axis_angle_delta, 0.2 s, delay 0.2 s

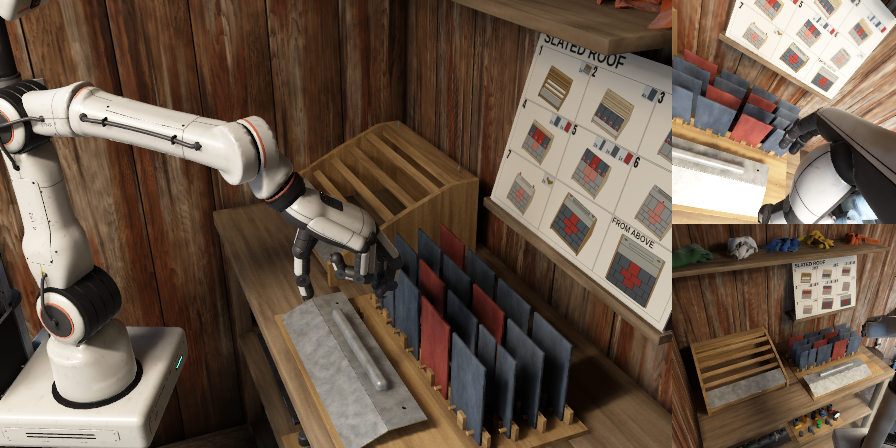R 554 -74 295, 0 2 -100, 99 15 0, 96, tips 22 8 177, 34 123 178, 9 126 178, -14 57 94, -30 56 85. Base. Camera 647 -1070 928, -9 88 -46, 100 8 -4

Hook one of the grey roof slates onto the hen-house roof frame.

position: 4.7 8.1 -1.8; rotation: 0.13 -0.08 0.99 5.6; gripper: 6.0; thumb: 0.0 1.8 0.0; index: 0.0 -2.0 0.0; middle: 0.0 -2.0 0.0; ring: 0.0 0.0 0.0; little: 0.0 0.0 0.0
base: 0.0 0.0 0.0
